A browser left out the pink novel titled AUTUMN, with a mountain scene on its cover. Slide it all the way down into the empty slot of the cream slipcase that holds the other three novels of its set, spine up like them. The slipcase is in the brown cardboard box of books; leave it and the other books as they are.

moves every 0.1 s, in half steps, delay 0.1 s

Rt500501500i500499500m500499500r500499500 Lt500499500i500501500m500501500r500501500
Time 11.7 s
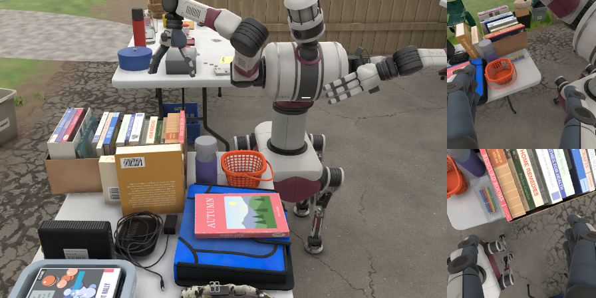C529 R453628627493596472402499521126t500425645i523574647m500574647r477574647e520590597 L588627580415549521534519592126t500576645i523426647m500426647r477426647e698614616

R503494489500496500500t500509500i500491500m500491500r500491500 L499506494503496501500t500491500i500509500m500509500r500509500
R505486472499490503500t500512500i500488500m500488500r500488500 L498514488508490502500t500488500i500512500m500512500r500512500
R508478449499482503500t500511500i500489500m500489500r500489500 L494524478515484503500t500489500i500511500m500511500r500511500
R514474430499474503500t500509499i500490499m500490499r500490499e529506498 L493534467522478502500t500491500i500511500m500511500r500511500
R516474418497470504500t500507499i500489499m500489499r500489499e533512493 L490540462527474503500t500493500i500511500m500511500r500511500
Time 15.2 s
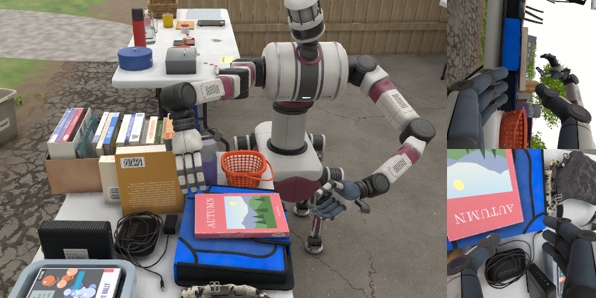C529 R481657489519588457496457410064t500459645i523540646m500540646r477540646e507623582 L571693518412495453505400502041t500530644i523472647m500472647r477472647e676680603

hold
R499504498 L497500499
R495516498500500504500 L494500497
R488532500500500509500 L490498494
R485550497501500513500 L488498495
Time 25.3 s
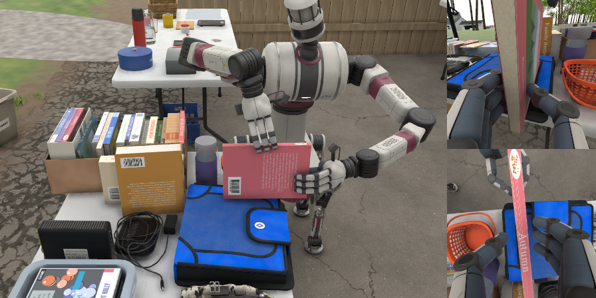C529 R530646525527595487498487401035t500472645i523525647m500525647r477525647e476605601 L556677524404509472473514595011t500514644i523484646m500486647r477487647e670665594

R502508499t500505500i500495500m500495500r500495500e498508497
Rt500505500i500495500m500495500r500495500e499504498
Rt500505500i500495500m500495500r500495500
Rt500505500i500495500m500495500r500495500
Rt500505500i500495500m500495500r500495500
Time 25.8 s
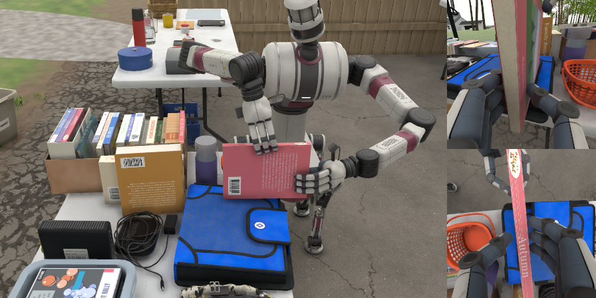C529 R530647525527595487498487401022t500478645i523518647m500518647r477518647e475607600 L555677524404509472473514595011t500514644i523484646m500486647r477487647e670665594

Rt500505500i500495500m500495500r500495500
Rt500505500i500495500m500495500r500495500
Rt500501500i500498500m500498500r500498500
Rt500510496i500495498m500495498r500495498
Rt500520490i500490495m500490495r500490495
Rt500528485i500486494m500486494r500486494
Lt500478489m500520490r500519490
Ri500486494m500486494r500486494
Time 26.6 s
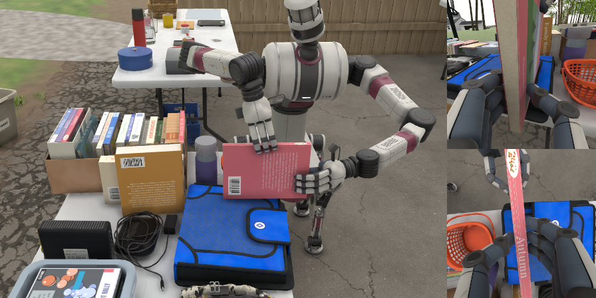C529 R530648525527595487498487401011t500484644i523513646m500513646r477513646e475607600 L555677524404509472473514595011t500515644i523484646m500486647r477488647e670665594

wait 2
L500500500500498500500t500488496i500507498m500510496r500510496
Lt500499500i500500501m500500501r500500501
Lt500501500i500498500m500498500r500498500
Lt500503500i500497500m500497500r500497500
Lt500504500i500497499m500497499r500497499
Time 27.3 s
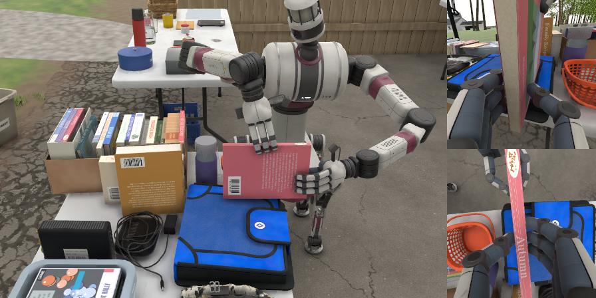C529 R530648525527595487498487401011t500484644i523513646m500513646r477513646e475607600 L556677524405508471473514595016t500517644i523482647m500484648r477485648e670665594

L500500500t500508500i500492500m500491499r500489499
Lt500518500i500484500m500484499r500482499
Lt500521500i500481500m500480499r500481499
Lt500516500i500487500m500485500r500485500
Li500493500r500491500
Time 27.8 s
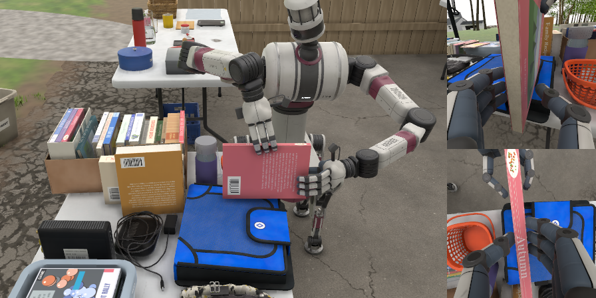C529 R530648525527595487498487401011t500484644i523513646m500513646r477513646e475607600 L556677524405509471472514595052t500536645i523464646m500465647r477466647e670665594

hold
hold
hold
L503500501
L505500502
L506498503
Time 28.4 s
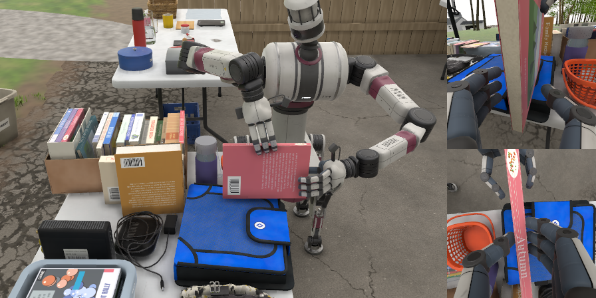C529 R530648525527595487498487401011t500484644i523513646m500513646r477513646e475607600 L556677524405509471472514595059t500539645i523462647m500462647r477462647e670665594

L515498506
L528496509
L545496514
L558494518
L563494517
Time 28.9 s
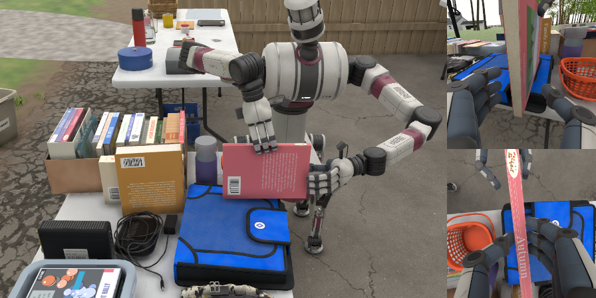C529 R530648525527595487498487401011t500484644i523513646m500513646r477513646e475607600 L564676526405509471472514595059t500539645i523462647m500462647r477462647e676664597

L560494517e548502528
L542496513e533504523
L520498507e515502510
hold
hold
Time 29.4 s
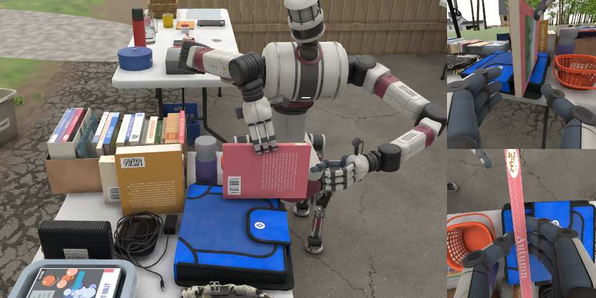C529 R530648525527595487498487401011t500484644i523513646m500513646r477513646e475607600 L574675530405509471472514595059t500539645i523462647m500462647r477462647e686664603

hold
R501488502e504484507 L500492500
R500472504498500501500e513456518 L500476500e497472502
R499452507496500500500e523428528 L499456503497500499500e492448507
R499438510e533414534 L500440504496500500500e489434513
R499430507e543414531 L500436504497500499500e486428515
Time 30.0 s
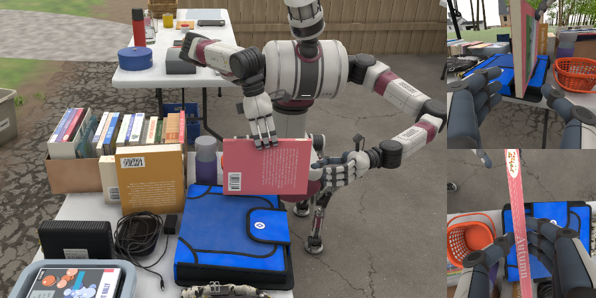C529 R530640526527595485498485401011t500484644i523513646m500513646r477513646e480593605 L574668530405508471473516595059t500539645i523462647m500462647r477462647e685654604

R499440503e543426524 L501446502e484434516
R498452501498500501500e539440520 L500456500e482442517
R498460501e535452517 L500462500e479448516
R500458500e536456514 L498462501e478450517
R500460500e538462511 L501464502e476452518
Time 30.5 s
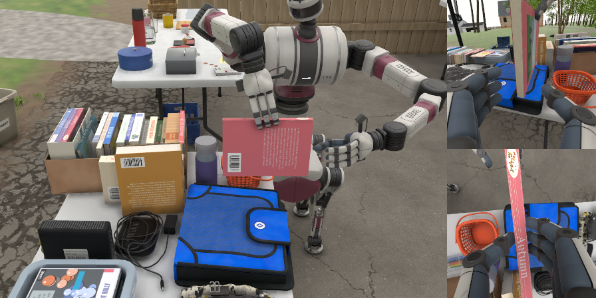C529 R530627526527595485498485401011t500484644i523513646m500513646r477513646e488580610 L574655530405508471473516595059t500539645i523462647m500462647r477462647e681641607

R499460498e542464509 L500464500e473448517
R499466498502502499500e544472505 L500468500e471448518
R501468497e547480501 L499472498503500501500e469450518
R502478495501500502500e549490498 L501480497e466454517
R502490495501500502500e544500493 L501492497502500499500e467464514
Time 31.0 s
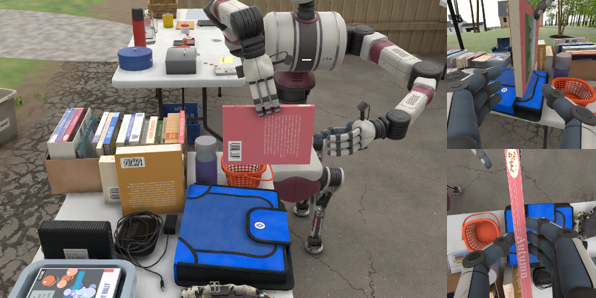C529 R530617526527595486498486401011t500484644i523513646m500513646r477513646e500571612 L574645530405508471473515595059t500539645i523462647m500462647r477462647e673627612

R502504495e528506493 L501506497503500498500e479482507
R498506497500500500500e511506496 Le494496501
R499500498500500500500
hold
L500490504498500501500
